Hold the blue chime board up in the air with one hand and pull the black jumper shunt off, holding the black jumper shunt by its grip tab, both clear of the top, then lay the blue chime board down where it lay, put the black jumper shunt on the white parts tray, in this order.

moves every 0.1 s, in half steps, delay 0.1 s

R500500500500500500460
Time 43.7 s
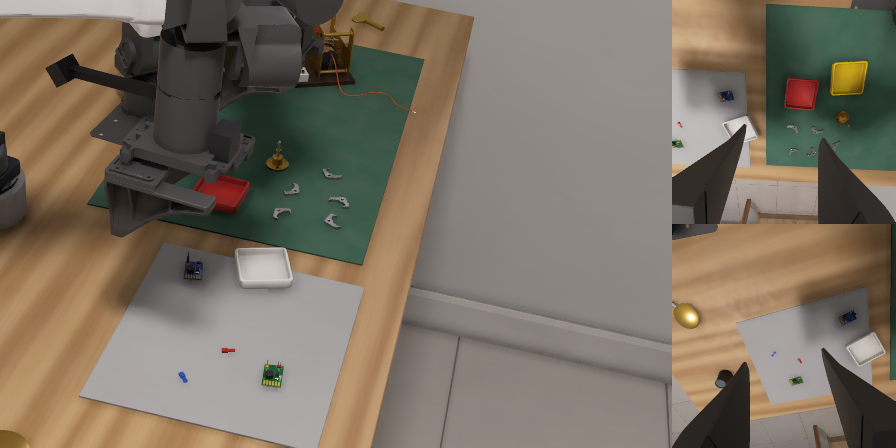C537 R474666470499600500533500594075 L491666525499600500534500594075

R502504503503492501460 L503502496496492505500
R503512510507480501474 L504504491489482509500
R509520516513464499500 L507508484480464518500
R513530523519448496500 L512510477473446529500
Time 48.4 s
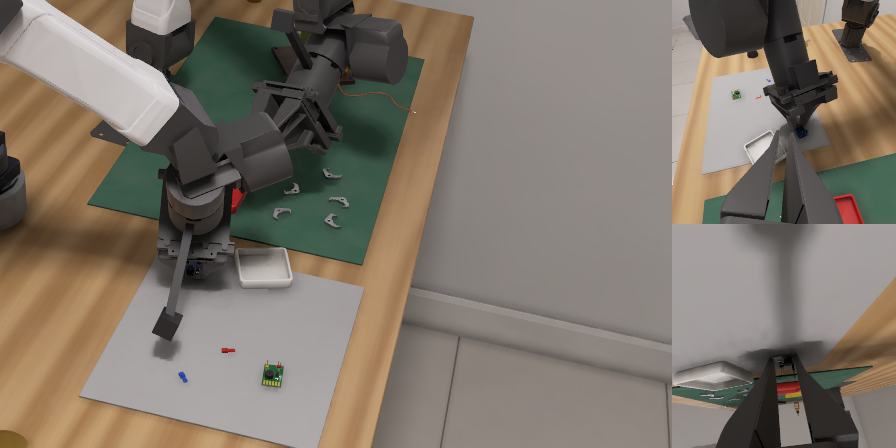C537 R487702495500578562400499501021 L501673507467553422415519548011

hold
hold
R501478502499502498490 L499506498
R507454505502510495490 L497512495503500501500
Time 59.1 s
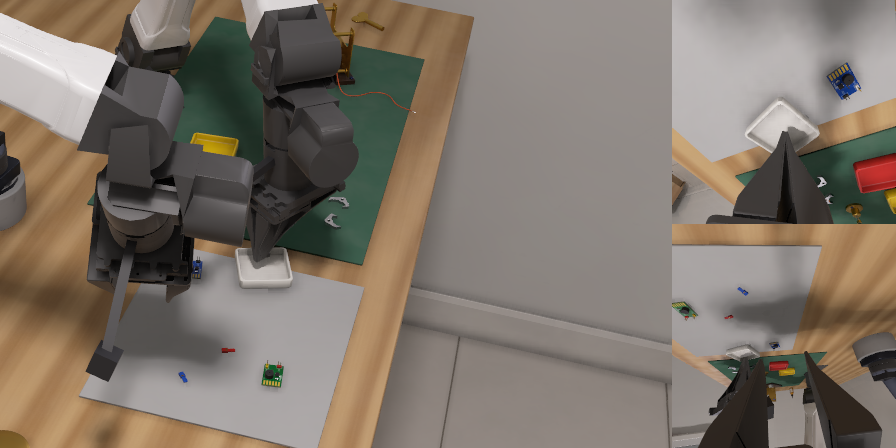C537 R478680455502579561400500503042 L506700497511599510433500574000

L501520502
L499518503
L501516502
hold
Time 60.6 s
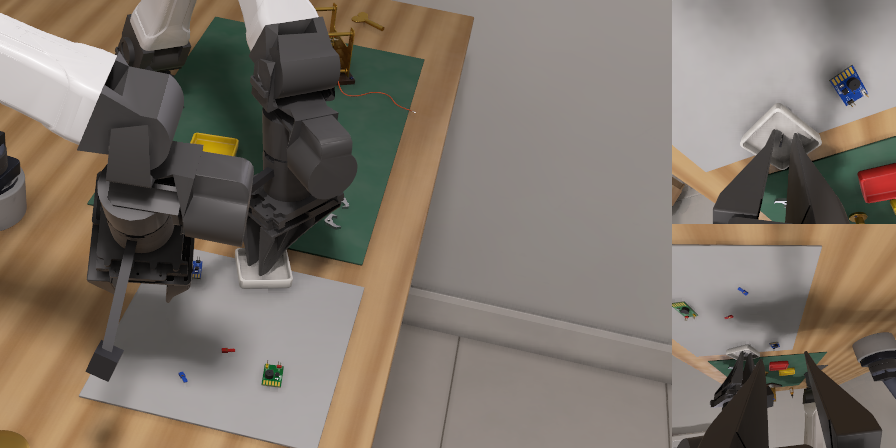C537 R478680455502579561400500503042 L506702497510599511434499575018

L473400550497498499500
L463404562
L460420559
L466438551500498500500
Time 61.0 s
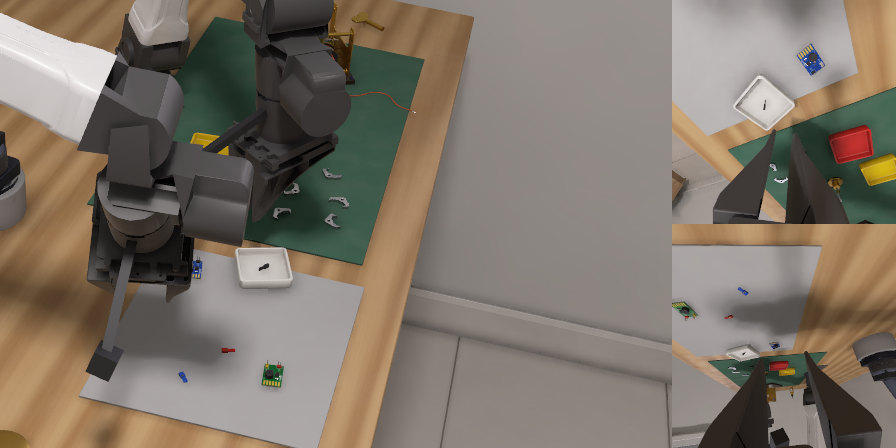C537 R478680455502579561400500503042 L502686504510599509433500575018

L477458533
hold
hold
hold
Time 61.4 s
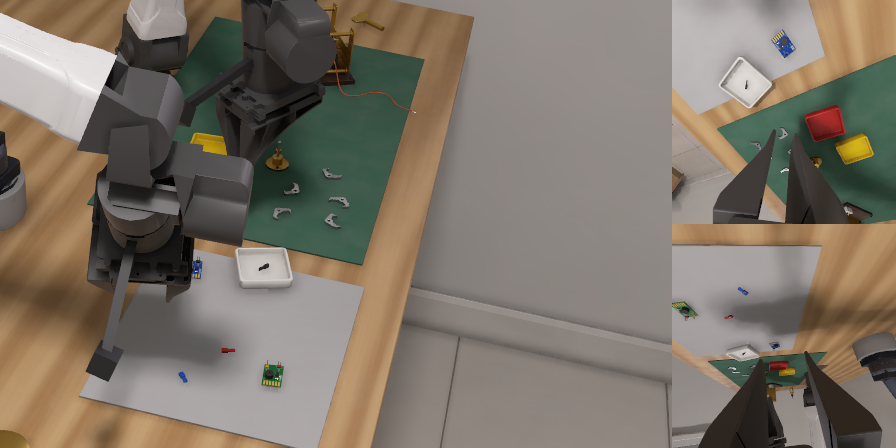C537 R478680455502579561400500503042 L498678511510599510433500574018

L495496503
hold
hold
hold
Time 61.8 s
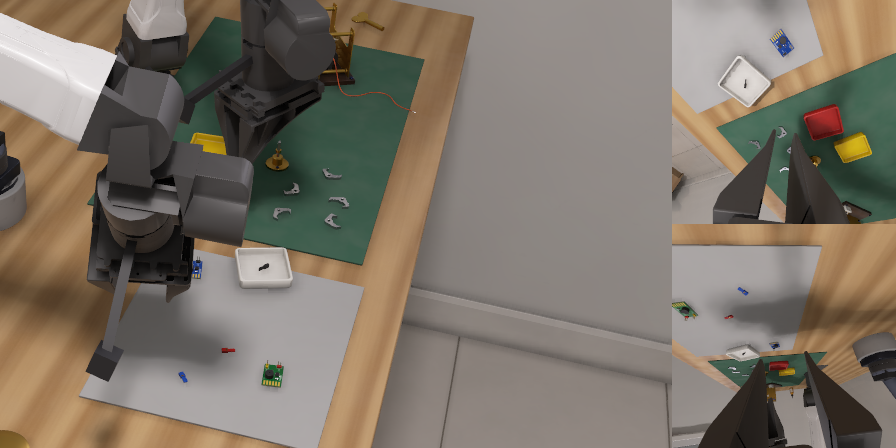C537 R478680455502579561400500503042 L498678511510599510433500574018

hold
hold
hold
hold
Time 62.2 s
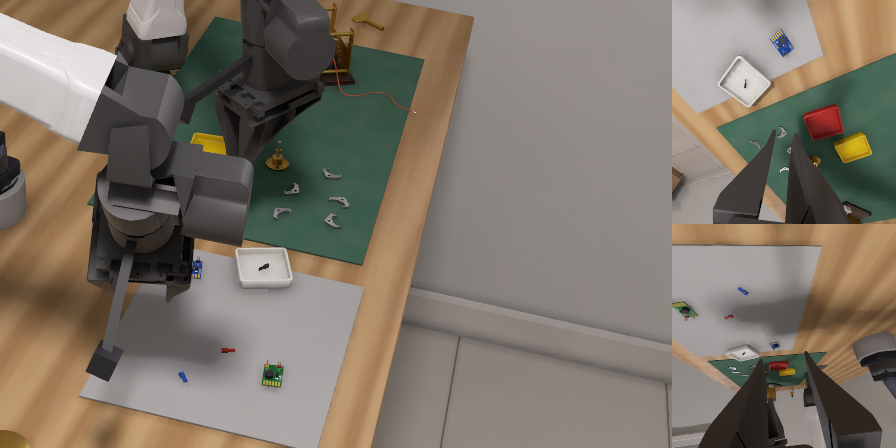C537 R478680455502579561400500503042 L498678511510599510433500574018

hold
hold
hold
hold
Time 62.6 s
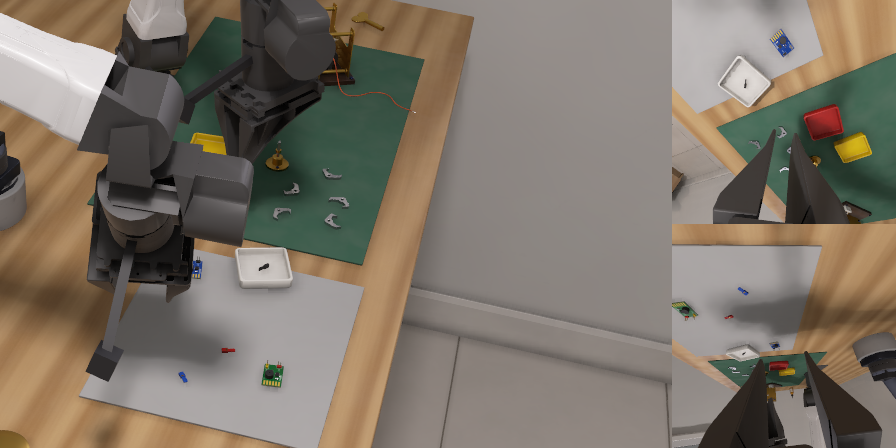C537 R478680455502579561400500503042 L498678511510599510433500574018

done
